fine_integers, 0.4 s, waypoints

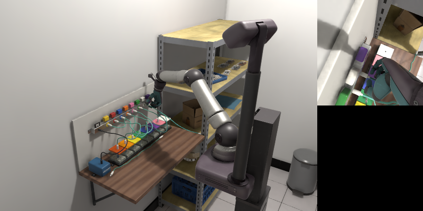R 702 -236 1068, 33 66 -67, -2 -71 -70, 7, tips 17 31 106, 18 63 107, 7 43 74, -10 40 66, -21 39 59. Base. Camera -328 1153 1854, 51 -76 -41, -83 -56 0
70238,-23589,106810,-23358,1843,-3843,743,1746,3084,10594,1793,6335,10746,663,4319,7363,-980,4001,6579,-2105,3944,5913,0,0,0

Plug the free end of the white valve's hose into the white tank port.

69429,-24659,108185,-23358,1842,-3839,3356,1539,1212,11446,1483,8495,11749,661,4319,7373,-985,4000,6578,-2079,3944,5926,21,-2,3
